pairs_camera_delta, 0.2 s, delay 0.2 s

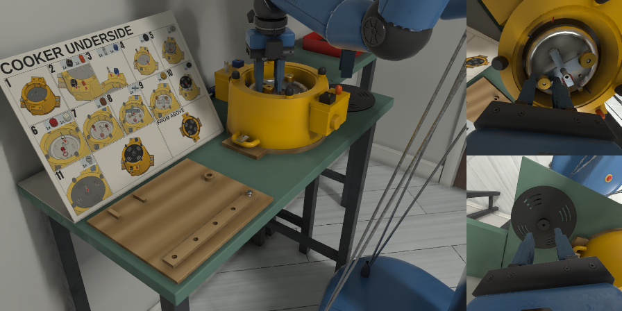R 300 -229 1180, 0 84 54, -12 54 -83, 42. L 79 -157 989, 1 84 54, 98 -10 14, 33. Base. Camera 520, 0 -84 -54

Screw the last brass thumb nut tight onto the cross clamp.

L: position x=+0 y=+0 z=-1 rotation rx=+0.0 ry=-2.2 rz=-0.9 grip=-19 | base forward=+0 left=+0 turn_left=+0.0
